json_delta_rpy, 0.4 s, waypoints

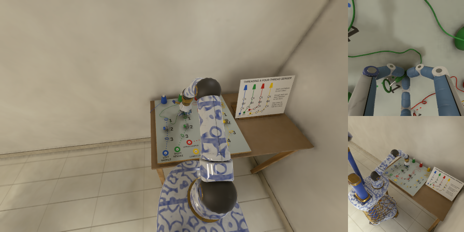R 649 -10 795, 19 2 -98, 55 -83 9, 9, tips 0 -13 133, 9 5 131, -12 6 133. Base. Head -6 51. Camera 15 142 1569, 62 -7 -78, -11 -99 0

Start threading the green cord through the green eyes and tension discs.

{"arm": {"position": {"x": -17.8, "y": -4.0, "z": -2.2}, "rotation": {"roll": -0.1, "pitch": -0.9, "yaw": -2.2}, "grip": 0.04, "thumb": {"thumb_x": 0.0, "thumb_y": 1.2, "thumb_z": -0.7}, "index": {"index_x": -0.2, "index_y": -0.3, "index_z": -0.1}, "middle": {"middle_x": 1.5, "middle_y": -2.5, "middle_z": -1.2}}, "base": {"forward": 0.1, "left": 0.0, "turn_left": 0.0}, "head": {"pan": 0.1, "tilt": 0.0}}
